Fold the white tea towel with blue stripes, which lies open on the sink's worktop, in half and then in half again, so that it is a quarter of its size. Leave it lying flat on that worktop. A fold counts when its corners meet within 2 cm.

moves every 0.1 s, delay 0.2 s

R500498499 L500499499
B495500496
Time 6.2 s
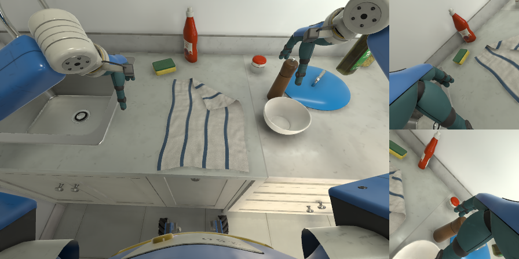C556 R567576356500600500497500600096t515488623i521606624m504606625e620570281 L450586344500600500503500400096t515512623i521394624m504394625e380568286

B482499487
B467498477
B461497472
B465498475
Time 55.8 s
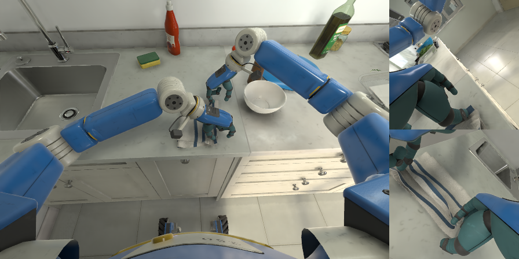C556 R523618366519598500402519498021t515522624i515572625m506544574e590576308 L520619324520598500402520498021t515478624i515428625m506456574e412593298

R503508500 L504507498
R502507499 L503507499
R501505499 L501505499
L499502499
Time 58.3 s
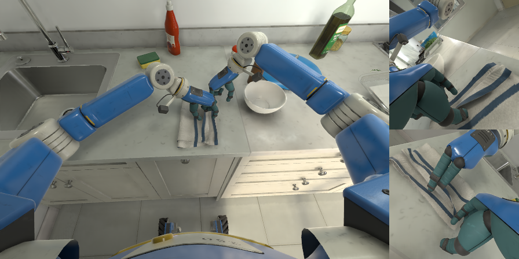C556 R525623369519598500402519498021t515522624i515571625m506544574e589578308 L509622347520598500402520498020t515478624i515428625m506456574e412589301

L517497495
L514497492
L511497489
Ri500501499 L506498484
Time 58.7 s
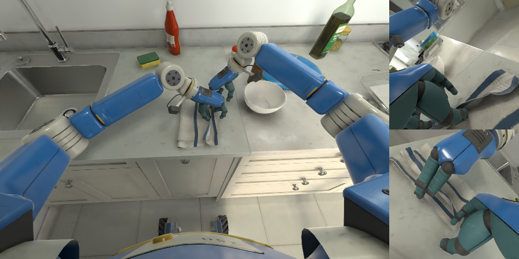C556 R525622369519598500402519498021t515522624i515571626m506544574e589578308 L517621347520598500402520498020t515478624i515428625m506456574e417589303

L502498479
L498499476
L497498475
L496498474
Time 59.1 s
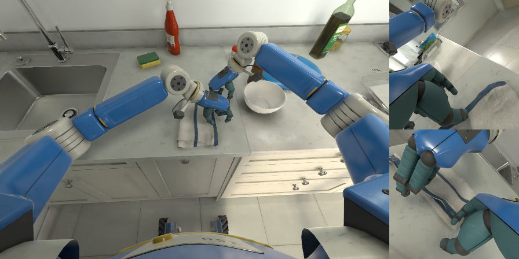C556 R525623369519598500402519498021t515522624i515571625m506544574e589578308 L521621341520598500402520498020t515478624i515428625m506456574e417590302

L497498474
L497498475
L499498476e492501496
L500498479
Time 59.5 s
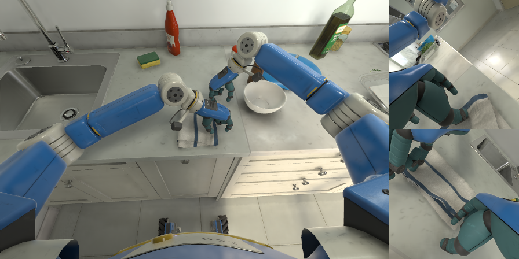C556 R525623369519598500402519498021t515522624i515572625m506544574e589578308 L519621331520598501402520498020t515478624i515428625m506456574e413592299

L503498482
Ri500500501 L506500487
L509502490
L508504494
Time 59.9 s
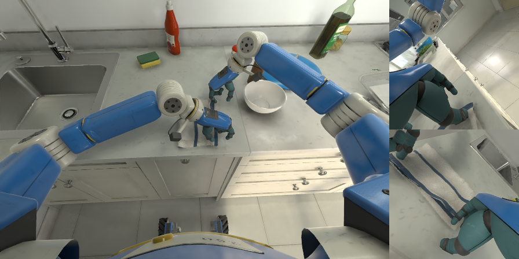C556 R525622369519598500402519498021t515522624i515571625m506544574e589577308 L519620324520598501402520498020t515478624i515428625m506456574e410593298

L506504497
L503503499
L501501499
hold
